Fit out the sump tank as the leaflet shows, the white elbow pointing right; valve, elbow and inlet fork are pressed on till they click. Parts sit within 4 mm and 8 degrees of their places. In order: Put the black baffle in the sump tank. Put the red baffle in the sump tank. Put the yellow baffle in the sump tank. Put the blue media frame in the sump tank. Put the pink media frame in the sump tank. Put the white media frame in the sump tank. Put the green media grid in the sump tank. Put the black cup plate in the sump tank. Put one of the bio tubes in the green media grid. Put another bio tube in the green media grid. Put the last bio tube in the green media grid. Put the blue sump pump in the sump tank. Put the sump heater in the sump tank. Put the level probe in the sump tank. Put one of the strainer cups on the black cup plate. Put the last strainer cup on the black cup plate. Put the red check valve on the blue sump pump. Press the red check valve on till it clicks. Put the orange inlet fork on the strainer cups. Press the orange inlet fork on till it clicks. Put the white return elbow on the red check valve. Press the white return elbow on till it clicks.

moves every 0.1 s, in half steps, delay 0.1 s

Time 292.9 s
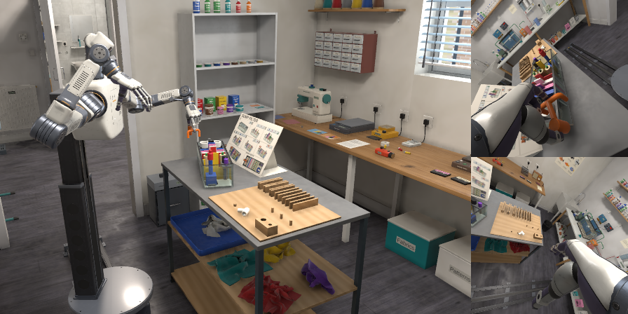C519 R406583642500600500600500499096t515488623i521606624m504606625r487607622l472604602e340596606 L439661854500600500457500590048t515497625i515413625m507455563r490457556l478458550e350630880

R497500499 L569482505499524498500
L576492501499524498500
L579504498500526500500
L564520496502522499500
L543532497502514499500
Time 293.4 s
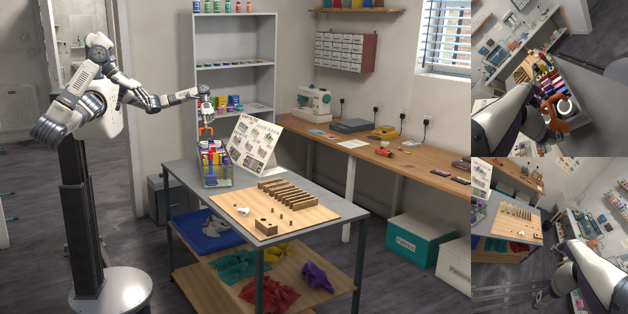C519 R406583642500600500600500499096t515488623i521606624m504606625r487607622l472604602e340596606 L456659855500600499478501597048t515497625i515413625m507455563r490457556l478458550e377630874

L518530498
L504522501
L499512503
L500504500
hold
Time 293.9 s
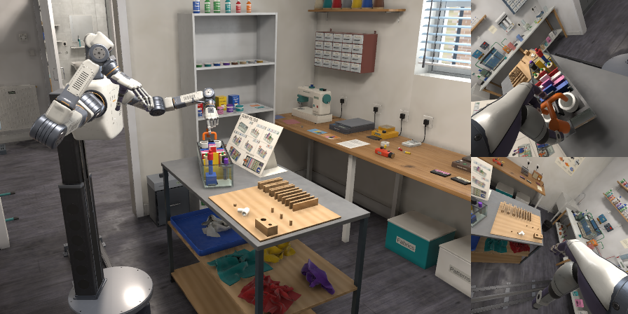C519 R406583642500600500600500499096t515488623i521606624m504606625r487607622l472604602e340596606 L462666855500600500484500599048t515497625i515413625m507455563r490457556l478458550e384631870

hold
hold
hold
L500500500500502500500
L500502500
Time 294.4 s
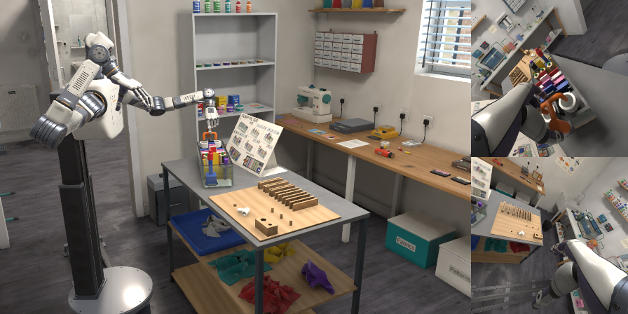C519 R406583641500600500600500499096t515488623i521606624m504606625r487607622l472604602e340596606 L462666855500600500484500599048t515497625i515413625m507455563r490457556l478458550e384631870

L502504499502502499500
L504506499
L504506499499502498500
L502506499499502498500
L500510500
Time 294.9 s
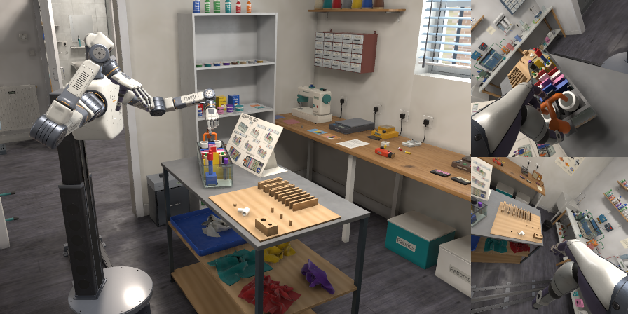C519 R406583641500600500600500499096t515488623i521606624m504606625r487607622l472604602e340596606 L463667854501600500486500599048t515497625i515413625m507455563r490457556l478458550e384632869

L500512500
L500512500
L498512501
L498512501
hold
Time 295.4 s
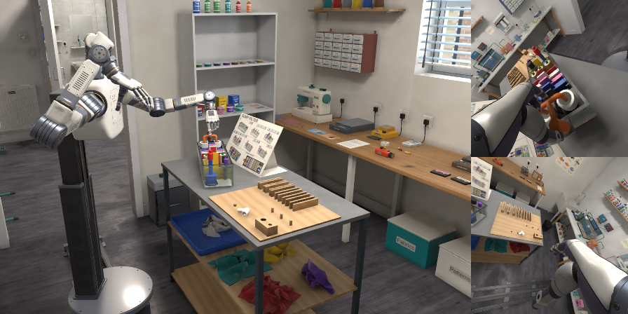C519 R406583641500600500600500499096t515488623i521606624m504606625r487607622l472604602e340596606 L463670854501600500486500599048t515497625i515413625m507455563r490457556l478458550e384633869

L500502500
hold
hold
Lt501482500i501518499
L500496500t500496500i500504500
Lt500502500i500499500
